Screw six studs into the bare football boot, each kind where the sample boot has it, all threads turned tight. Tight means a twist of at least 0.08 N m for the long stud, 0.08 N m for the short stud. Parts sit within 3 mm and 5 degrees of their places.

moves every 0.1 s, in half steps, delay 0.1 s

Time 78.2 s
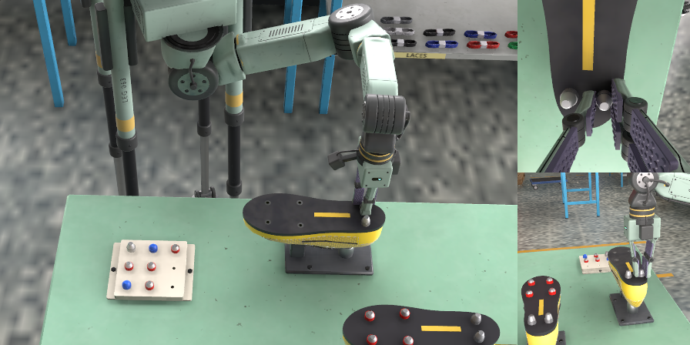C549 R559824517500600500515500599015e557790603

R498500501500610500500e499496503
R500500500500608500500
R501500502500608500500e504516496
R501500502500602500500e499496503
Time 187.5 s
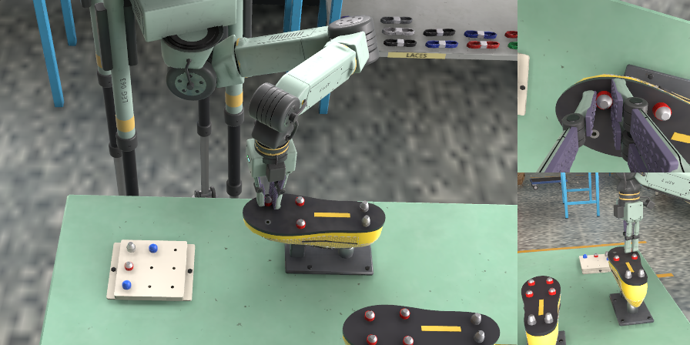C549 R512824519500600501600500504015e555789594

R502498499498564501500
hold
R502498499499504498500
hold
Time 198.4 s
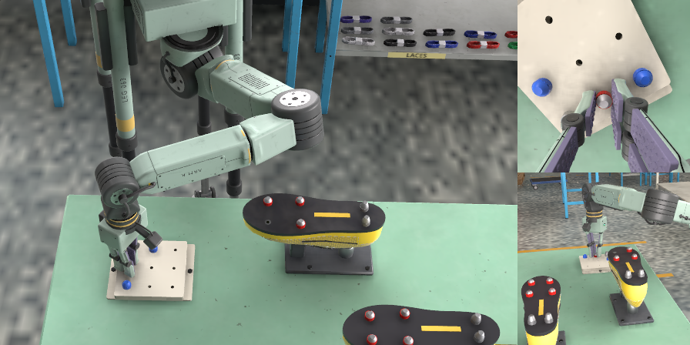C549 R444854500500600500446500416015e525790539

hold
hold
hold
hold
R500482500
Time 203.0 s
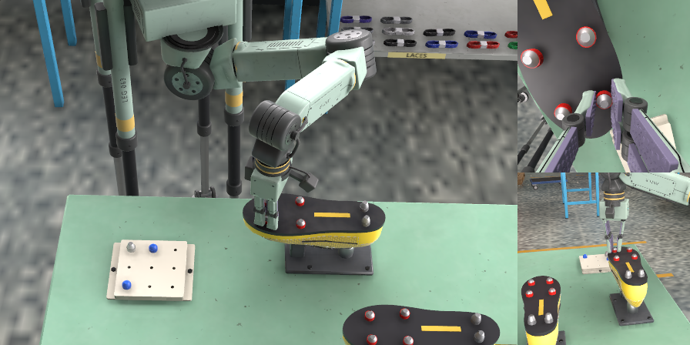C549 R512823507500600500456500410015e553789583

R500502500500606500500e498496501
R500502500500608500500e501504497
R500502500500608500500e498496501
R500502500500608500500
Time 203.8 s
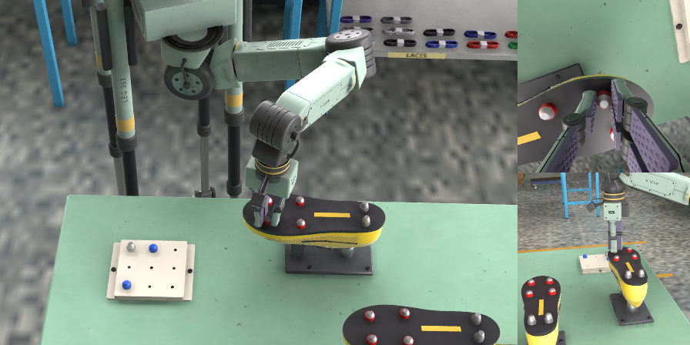C549 R512823507500600500415500552015e553788583

R500502500500608500500e498496501
R500502500500608500500
R500500500499608498500e500500500
R500500500500608500500e500500500
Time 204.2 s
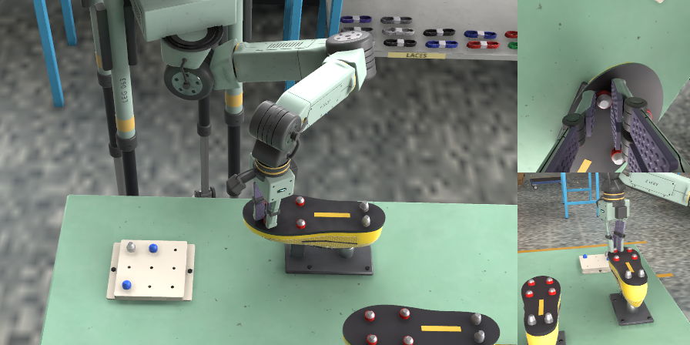C549 R512823507500600500476500597015e553789583

R500500500500606500500e497490504
R502500499500610500500e501502497
R502500499500608500500e499496503
R502500499499606498500e501504497
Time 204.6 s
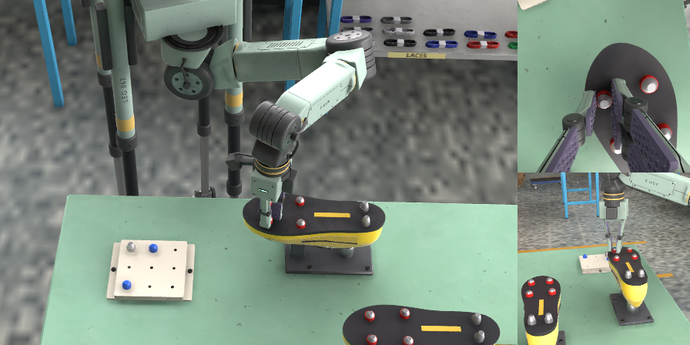C549 R512823507499600500552500585015e553789583

R500500500499606498500e499496503
R502500499500606500500e502504499
R502500499500608500500e499496503
R502500499500608500500e502506499
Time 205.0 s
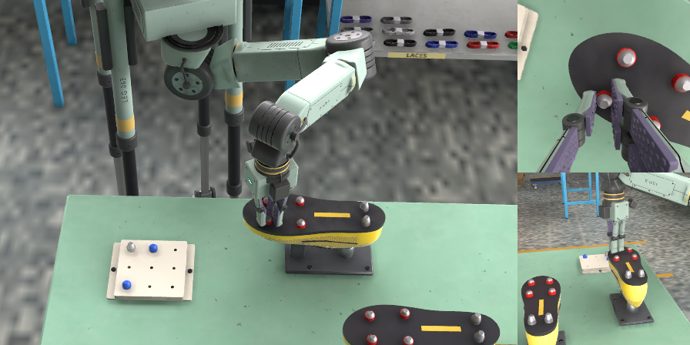C549 R512823507500600500597500523015e553789583

R502500499500600500500
R500500500500562500500
R500500500498526501500
hold
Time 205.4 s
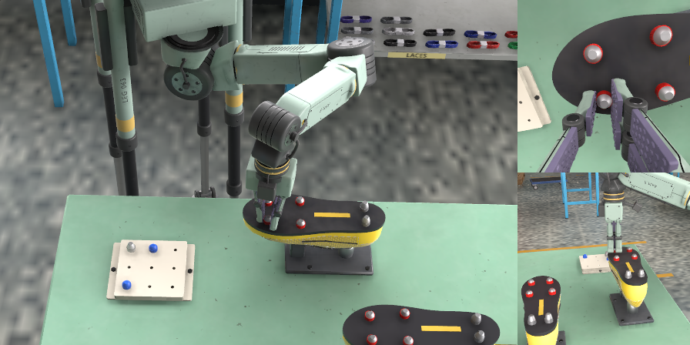C549 R512823507500600500597500476015e554792581

hold
R502500499500476500510
R502500499500450500506
R500500500500422500500e492466515
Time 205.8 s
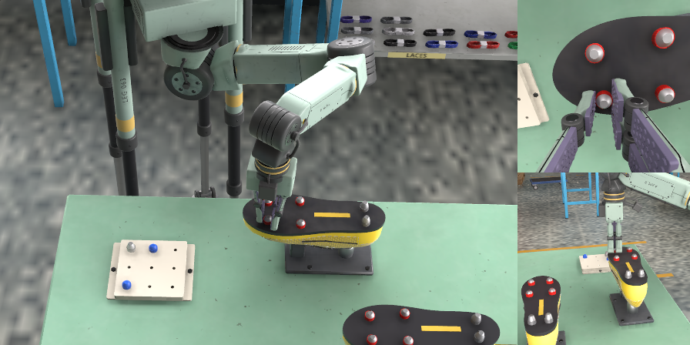C549 R512823507500600500600500493021e554790582

R500500500500402500500
R500500500500390500500
R499500498500388500500
R500500500500388500500e492476511
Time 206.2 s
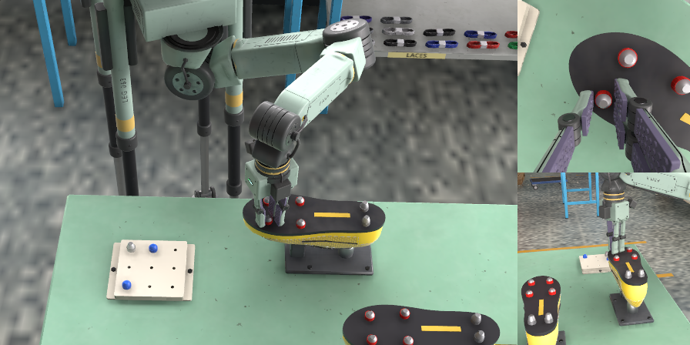C549 R512823507500600500584500555021e552784585

R500500500500388500500
R500500500500390500500e499496503
R500498500500392500500e500502500
R502500499500390500500e502506499
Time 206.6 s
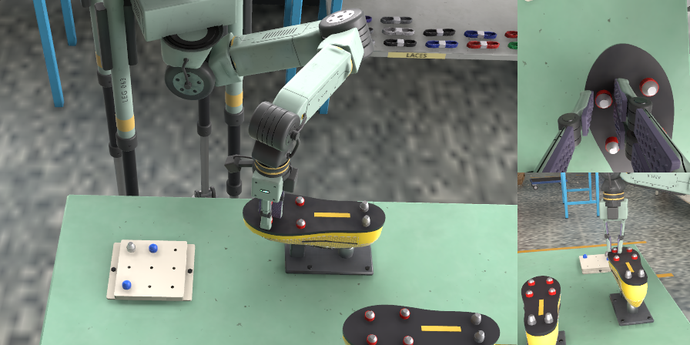C549 R512823507500600500507500600021e550780587

R502500499500390500500e502504499
R500500500500388500500e501500502
R500500500500390500500e502504499
R500500500500386500500e500500500
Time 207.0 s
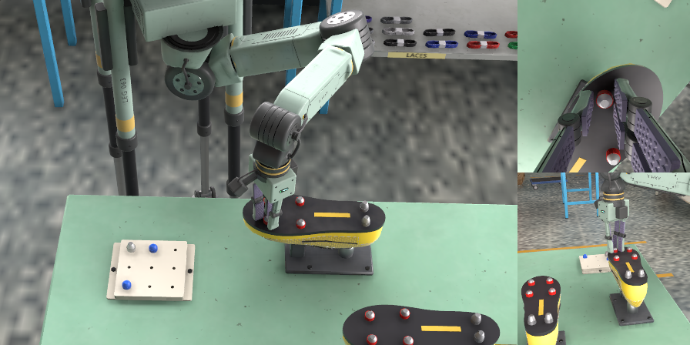C549 R512823507500600500432500574021e550780587

R500500500500390500500e502502499
R501500502500388500500e497494504
R500500500500388500500e499498503
R500500500500388500500e502504499
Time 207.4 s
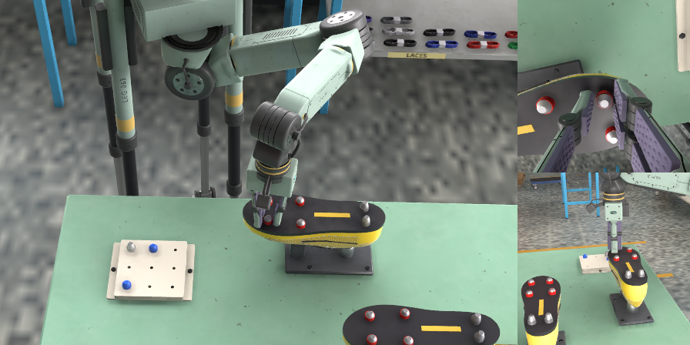C549 R512823507500600500400500502021e550780587

R500500500500388500500e500498500
R501500502500390500500e502502499
R501500502500388500500e500500500
R500500500500388500500e500504496
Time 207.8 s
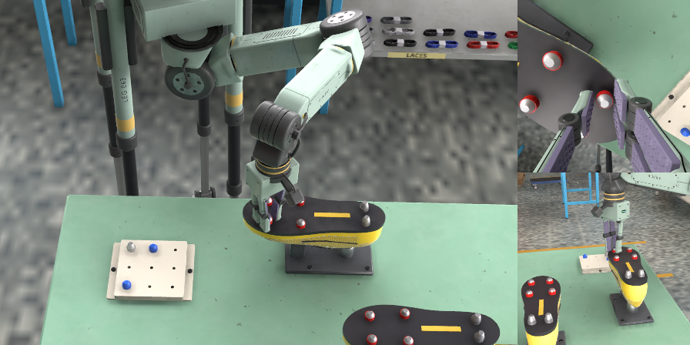C549 R512823507500600500430500429021e551780587

R500500500500390500500e501504497
R498500501500386500500e498498501
R498500501500388500500e498496501
R500500500500390500500e496492502
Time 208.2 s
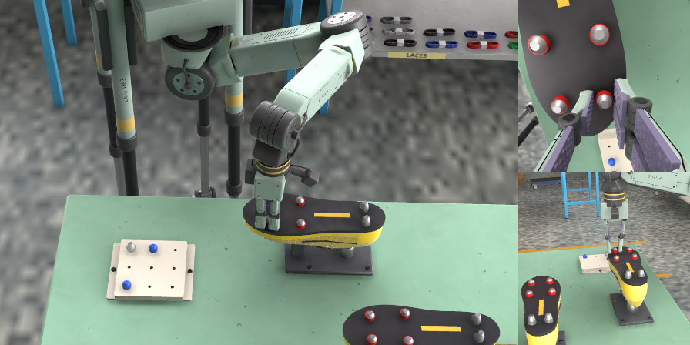C549 R512823507500600500494500400021e550780587

R500500500500394500500
R500500500500412500500e490478507
R500500500501438502487e501504497
R500500500501486502500e511524490
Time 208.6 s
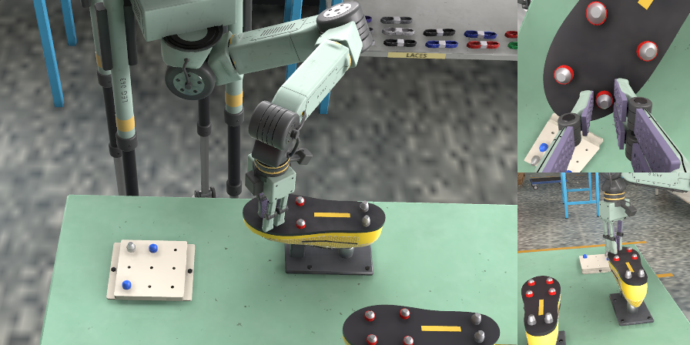C549 R512823507500600500562500422021e549777588

R500500500500534500500
R500500500500574500500
R500500500500596500500
R500500500500606500500
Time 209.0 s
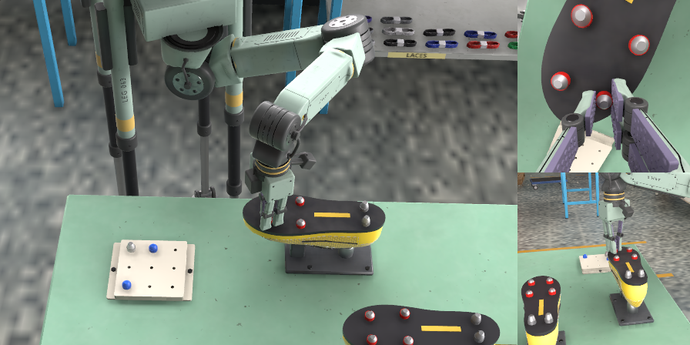C549 R512823507500600500524500403015e552784585

R500500500500608500500
R500500500500608500500e505520493
R500500500500606500500e502506499
R500500500500608500500e499496503
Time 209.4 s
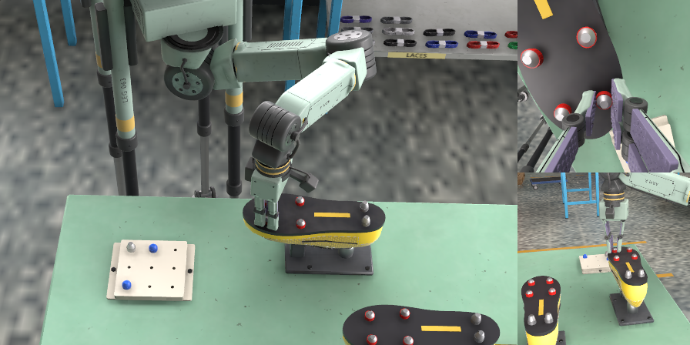C549 R512823507500600500457500410015e553789583

R500500500500608500500e502504499
R500500500500608500500e500500500
R500500500500608500500e500500500
R500500500500606500500e499496503
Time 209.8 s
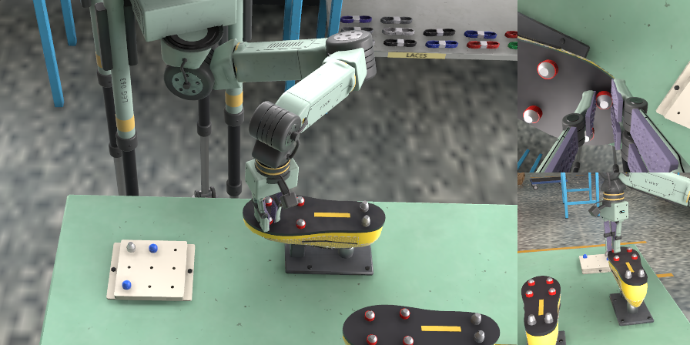C549 R512823507500600500403500476015e553789583

R501500502500608500500e502504499
R501500502500608500500e500500500
R501500502500608500500e499502498
R501500502500606500500e498498501
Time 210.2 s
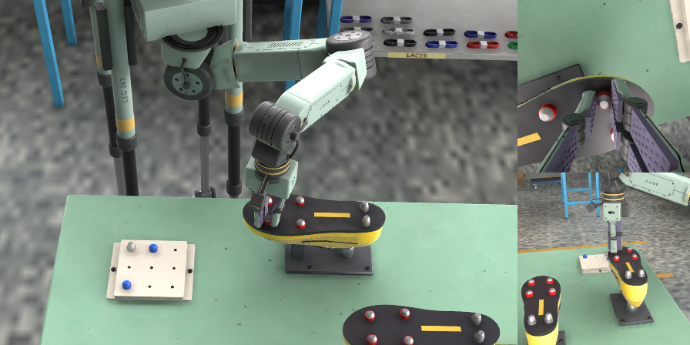C549 R512823507500600500410500543015e553789583

R501500502502606499500e501502497
R501500502502606499500e500496500
R503500501500610500500e500500500
R503500501500610500500e499498503
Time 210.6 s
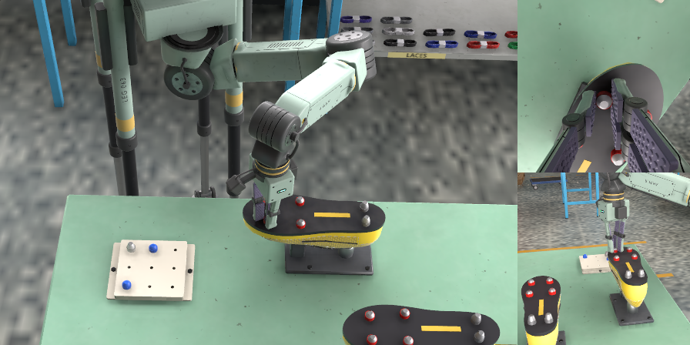C549 R512823507500600500476500597015e553789583

R503500501500608500500e499502498
R502500499499606498500e498496501
R502500499499606498500e501502497
R502500499500606500500e500498500
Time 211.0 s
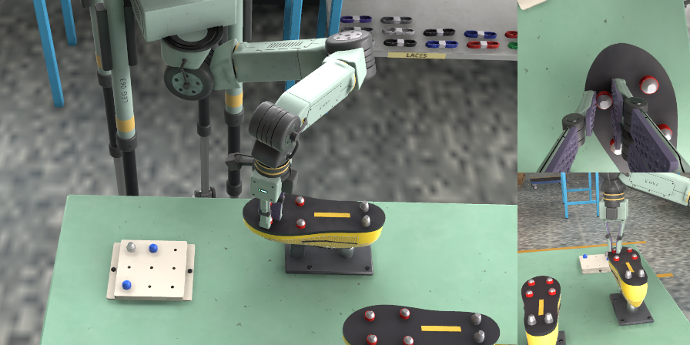C549 R512823507500600500552500586015e553789583

R502500499500608500500e501500502
R502500499499608498500e499498503
R502500499499606498500e502504499
R502500499500608500500e501498502
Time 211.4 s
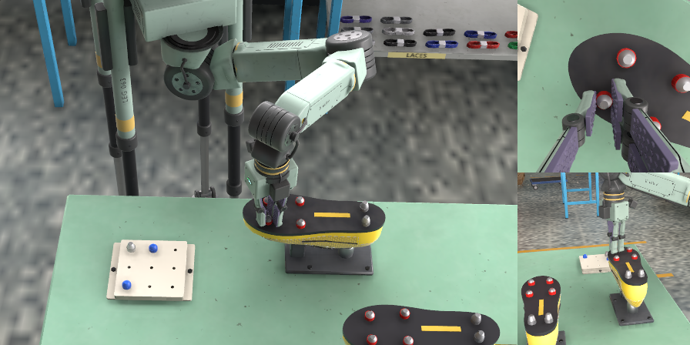C549 R512823507500600500597500525015e553789583

R502500499500602500500
R502500499500564500500
R502500499500524500500
hold
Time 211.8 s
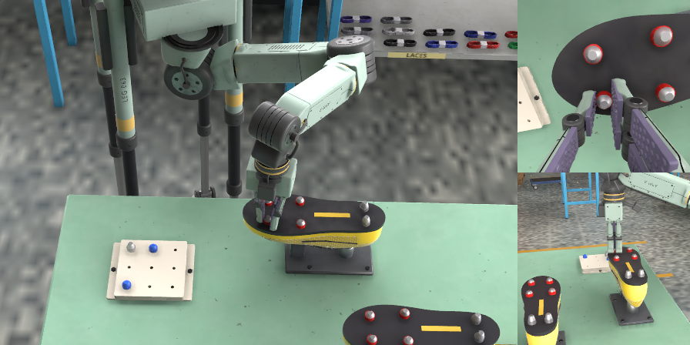C549 R512823507500600500597500476015e554791582

hold
R499500498500476500510e497486508
R499500498500450500506
R500500500500422500500
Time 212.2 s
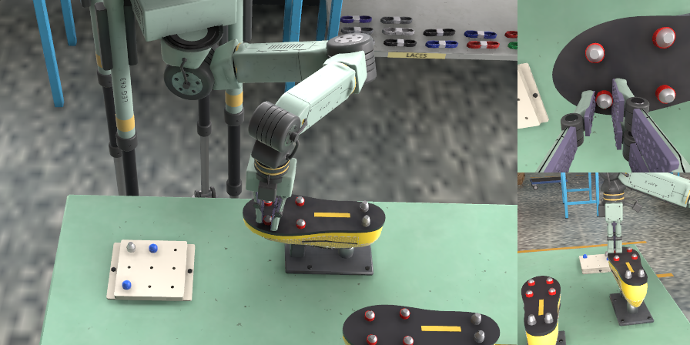C549 R512823507500600501600500493023e553789583

R500500500498402501500
R500500500500392500500e485454523
R500500500500388500500
R502498499500388500500e493480508
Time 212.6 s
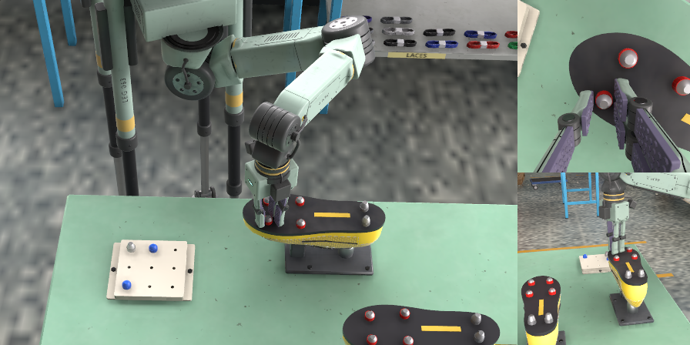C549 R512824507500600500578500563021e550780587

R502498499500388500500e504504498
R502502499500390500500e502504499
R500500500500390500500e502504499
R500500500500388500500e500502500
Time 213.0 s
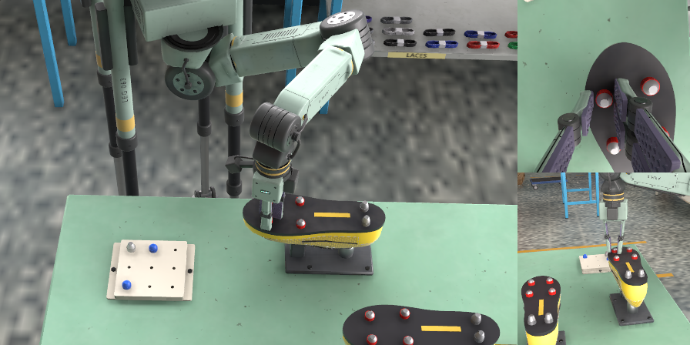C549 R512823507500600500508500600021e550780587

R500500500500388500500e502504499
R500500500500388500500e502504499
R500498500500388500500e499496503
R500500500500388500500e498496501
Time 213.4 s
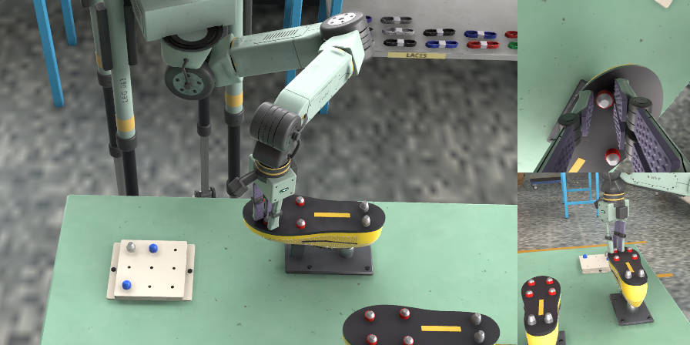C549 R512823507500600500433500575021e550780587

R500500500500386500500e497494504
R500500500500388500500e502504499
R501500502500388500500e500502500
R501500502500390500500e502504499
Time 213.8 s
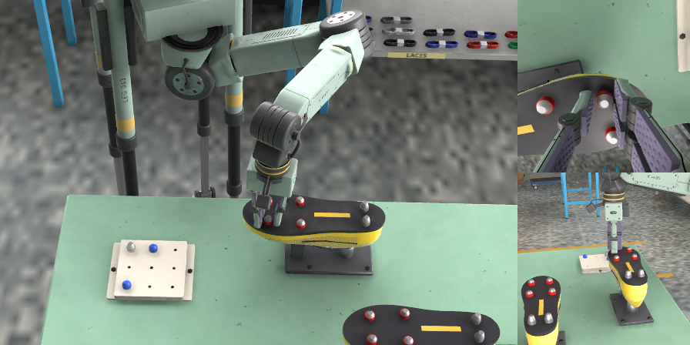C549 R512823507500600500400500503021e550780587

R501500502500388500500e502504499
R500500500500388500500e500498500
R500502500500388500500e501502497
R500500500500390500500e496494502
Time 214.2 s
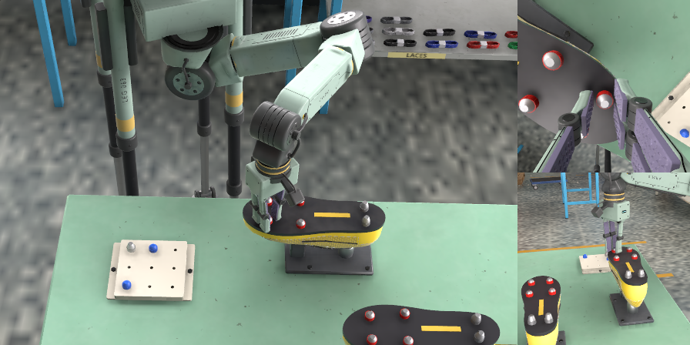C549 R512823507500600500430500429021e551780587

R500500500500388500500e498498501
R500498500500388500500e498496501
R498500501500390500500e501502497
R500500500500390500500e496492502
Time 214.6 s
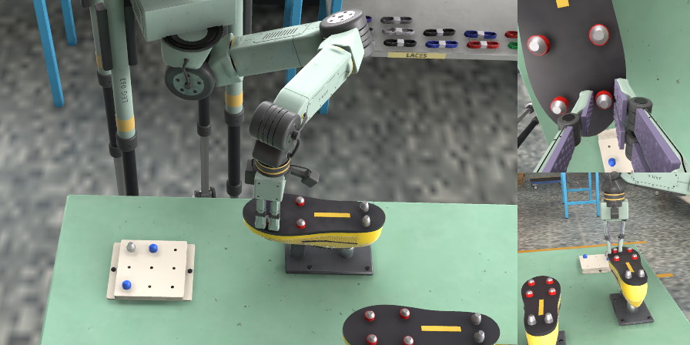C549 R512823507500600500504500400021e550780587

R500500500500394500500e498496501
R500500500500412500500
R500502500501438502487
R500500500500486500500e500500500
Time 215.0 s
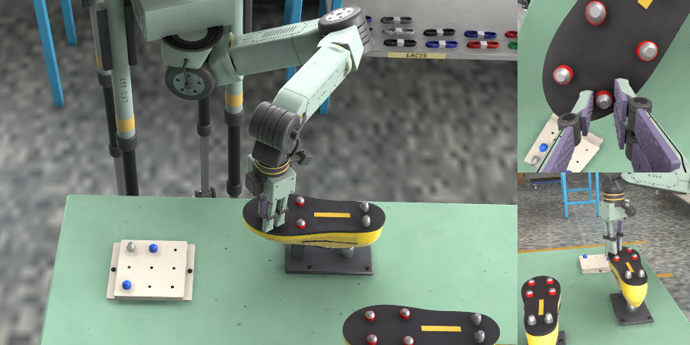C549 R512824507500600500562500422021e549777588

R500498500500532500500
R500500500500572500500
R500500500500596500500
R500500500500606500500
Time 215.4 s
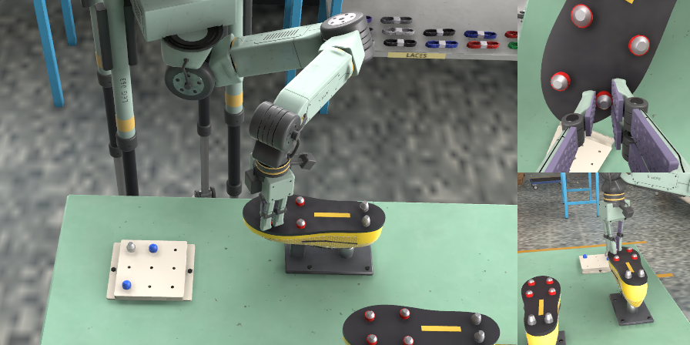C549 R512823507500600500524500403015e551783586

R500500500500608500500
R500500500501608502500e506522490
R500500500501608502500
R500500500500610500500e500500500
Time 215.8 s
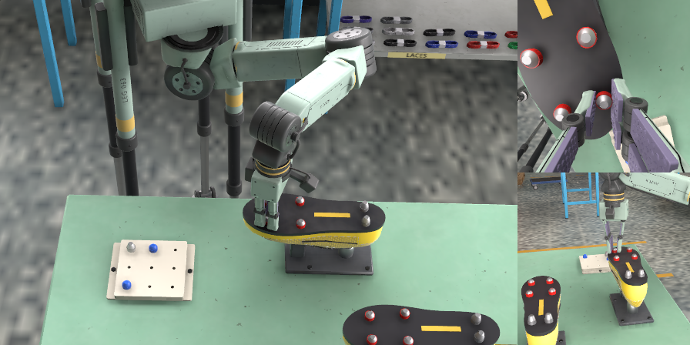C549 R512823507500600500449500414015e553789583

R500500500500610500500e500500500
R500500500500608500500e500496504
R500500500500608500500e502504499
R501500502500606500500e499496503
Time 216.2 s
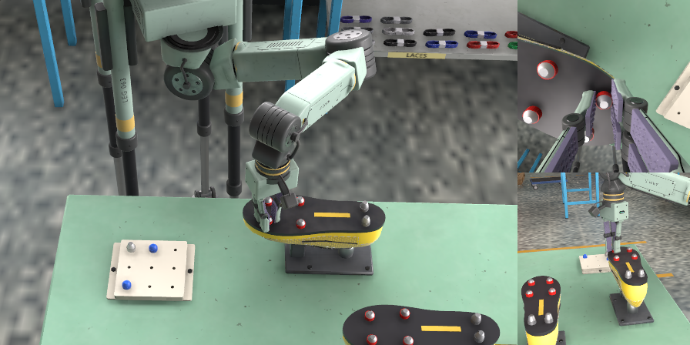C549 R512823507500600500403500477015e553789583

R501500502500606500500e502506499
R501500502500608500500e499496503
R501500502500610500500e502504499
R501500502500608500500e499496503
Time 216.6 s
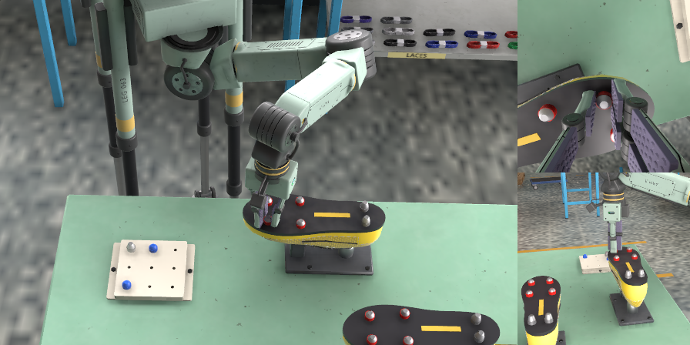C549 R512823507500600500414500551015e553789583

R501500502500608500500e501506497
R503500501500606500500e498496501
R503500501500606500500e499500498
R503500501500606500500e499494503
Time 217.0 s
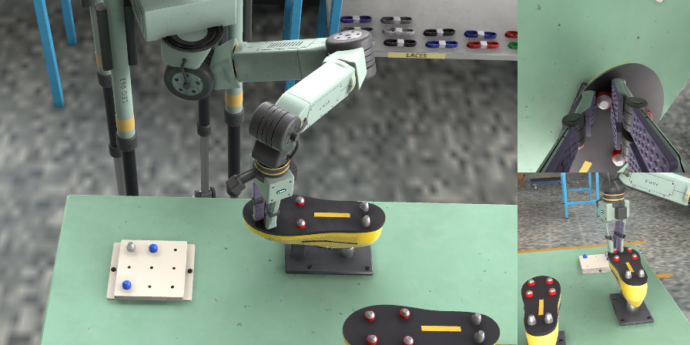C549 R512824507499600500476500597015e553789583

R503500501500608500500e501504497
R502500499499610498500e498496501
R502500499499608498500e500504496
R502500499499606498500e499496503
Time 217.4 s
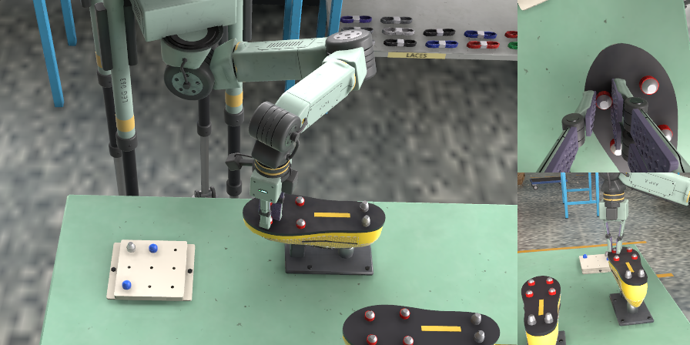C549 R512824507500600500552500585015e553789583

R502500499500606500500e501504497
R502500499500608500500e499496503
R502500499499606498500e502504499
R502500499499606498500
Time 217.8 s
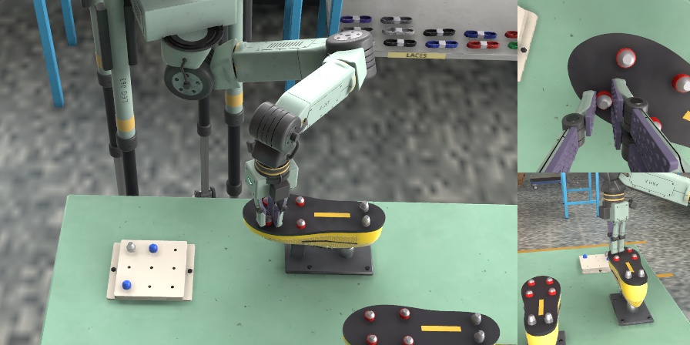C549 R512824507500600500597500524015e553789583

R502500499500600500500e501506497
R501500497500562500500e496486506
R501500497500524500500
hold
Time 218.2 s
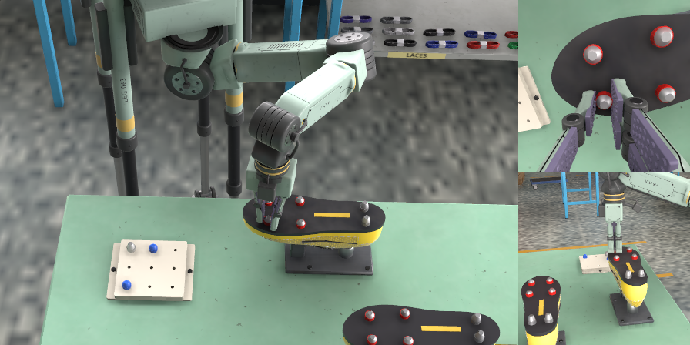C549 R512824507500600501597500477015e553790583

R499500498498500501500
hold
hold
R499500498500476500510
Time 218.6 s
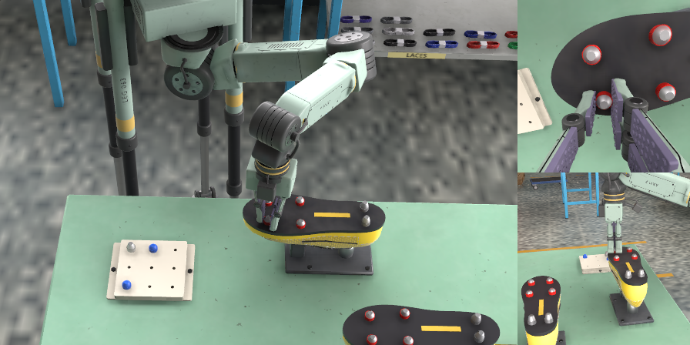C549 R512824507500600500597500476015e553790583

R499500498500450500506
R501500497500422500500
R502500499500402500500e487456520
R500500500500390500500
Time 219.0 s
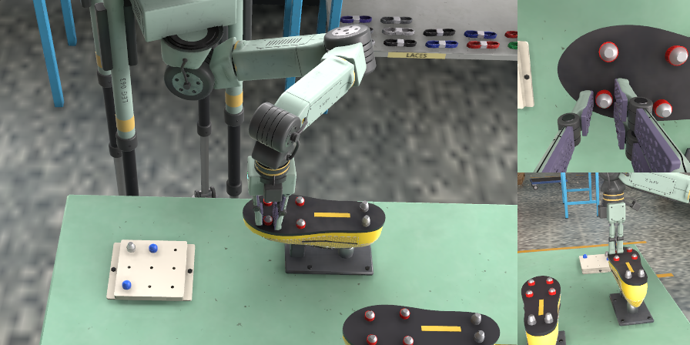C549 R512824507500600501596500527021e552784585

R500498500499388498500e493476513
R500500500500388500500e498494505
R500500500500388500500e501504502
R500500500500388500500e502506499
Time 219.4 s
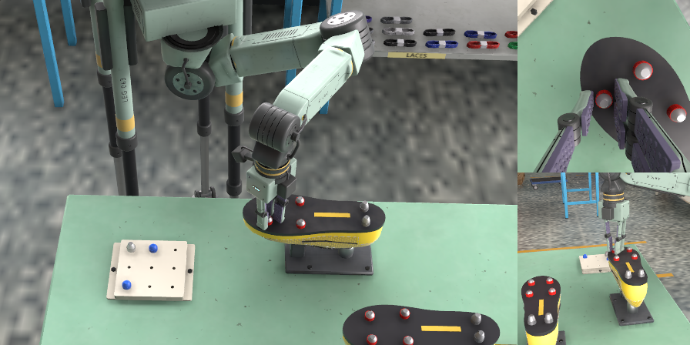C549 R512824507500600500547500588021e550780587

R500500500500386500500e500500500
R502500499500388500500e499496503
R500500500500388500500e497494504
R500500500500388500500e502504499
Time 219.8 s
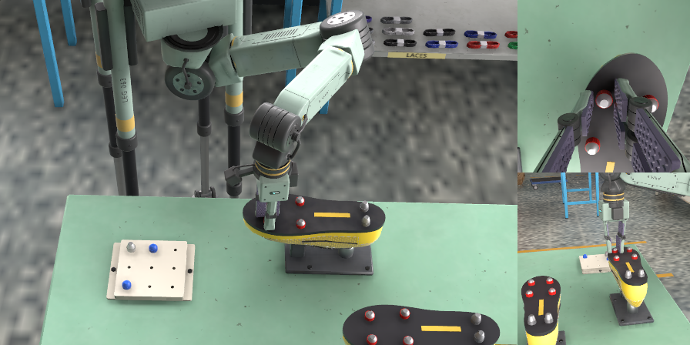C549 R512824507500600500467500594021e550780587

R500500500500390500500e501500502
R500500500500386500500e502502499
R501500502500386500500e502504499
R500500500500390500500e500500500
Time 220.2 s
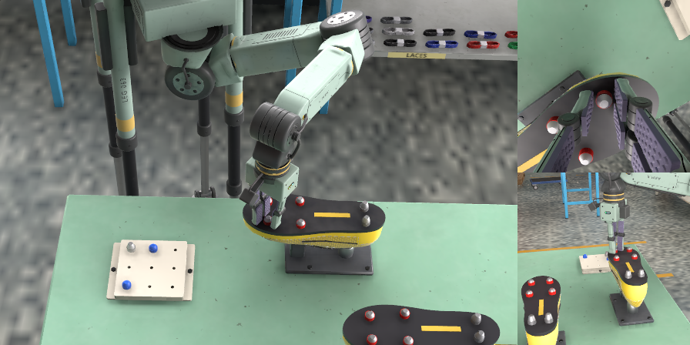C549 R512824507500600500409500541021e551780587

R502500499500390500500e498498501
R500500500500388500500e496494502
R501500502500388500500e500502500
R501500502500388500500e500500500
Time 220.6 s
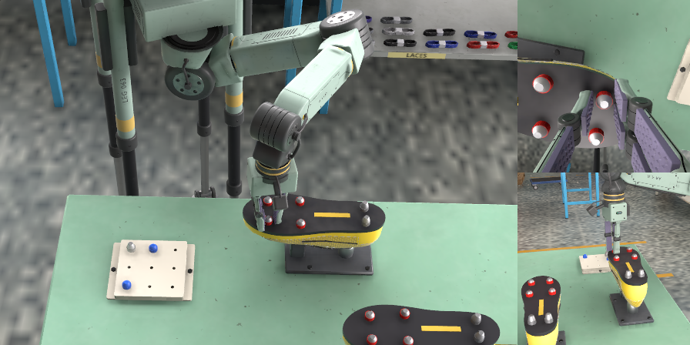C549 R512824507500600500407500463021e550780587

R500500500500386500500e501502497
R500500500500388500500e501504497
R500500500500388500500e499500498
R500500500500390500500e501504497
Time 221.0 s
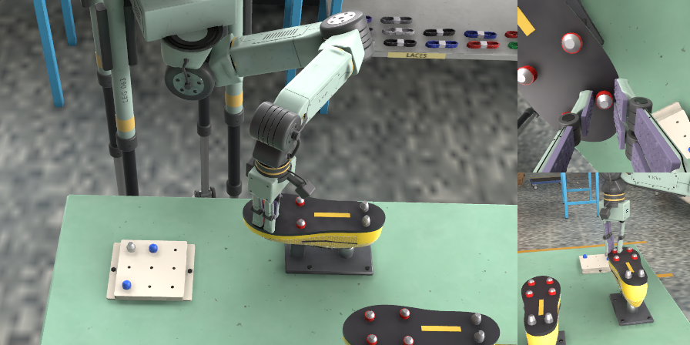C549 R512824507500600500463500407021e551780587

R498498501500388500500e498494501
R498500501500390500500e500498500
R500500500500390500500e496488504
R500500500501410502500
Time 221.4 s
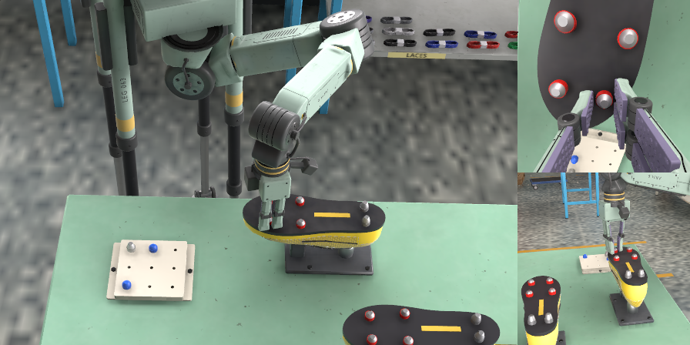C549 R512824507500600500542500409021e550779587

R500500500501438502487
R500500500500488500500
R500500500500534500500
R500500500500572500500
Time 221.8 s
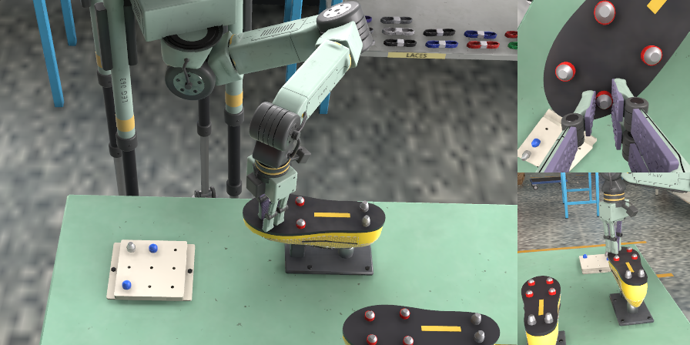C549 R512824507500600500555500416016e549778588

R500500500500596500500e518546482
R500500500500608500500
R500500500500606500500
R500500500500608500500
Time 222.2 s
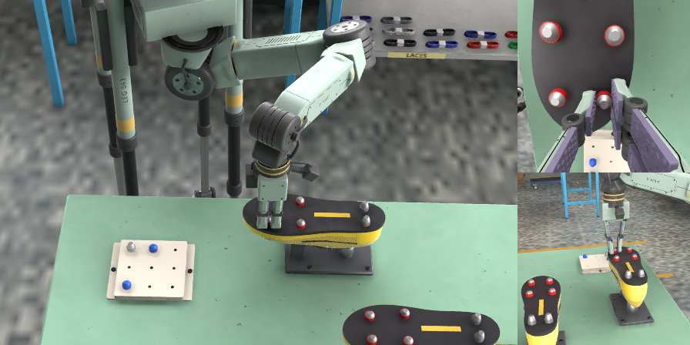C549 R512824507500600500494500400015e552785585

R500500500500608500500e504514494
R500500500500608500500e502504499
R500500500500606500500e499496503
R500500500500610500500e502504499
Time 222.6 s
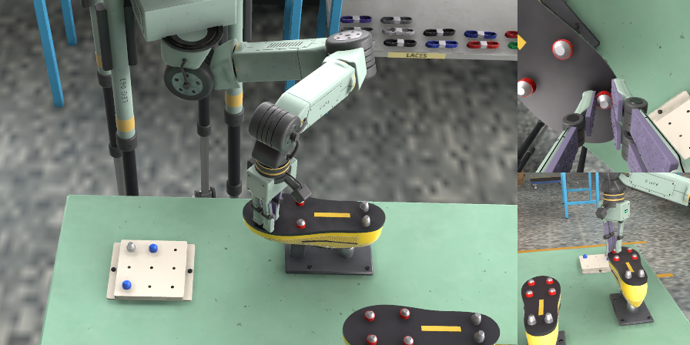C549 R512824507500600500420500440015e553789583

R500500500500608500500e501500502
R500500500500606500500e501500502
R500500500500606500500e499496503
R500500500500610500500e499500498
